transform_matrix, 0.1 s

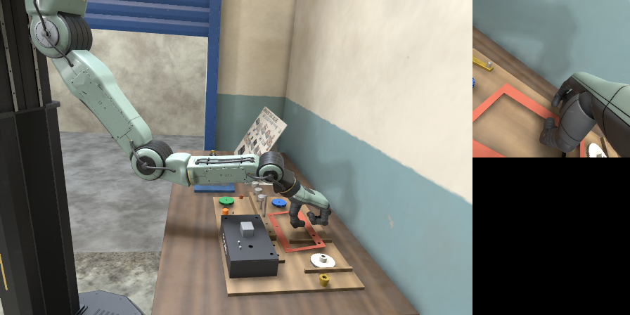R 799 133 831, 12 9 -99, 91 39 15, 15, tips 22 33 128, 23 80 130, 8 52 89, -14 49 80. Base. Camera 748 -782 1343, -20 92 -32, 97 23 7
matrix: -0.395 0.911 0.120 0.799 0.918 0.386 0.090 0.133 0.036 0.146 -0.989 0.831; gripper: 0.015; thumb: 0.022 0.033 0.128; index: 0.023 0.080 0.130; middle: 0.008 0.052 0.089; ring: -0.014 0.049 0.080
base: 0.000 0.000 0.000

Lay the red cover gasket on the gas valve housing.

matrix: -0.394 0.911 0.122 0.800 0.918 0.386 0.090 0.133 0.035 0.148 -0.988 0.817; thumb: 0.022 0.032 0.129; index: 0.024 0.080 0.130; ring: -0.013 0.048 0.079
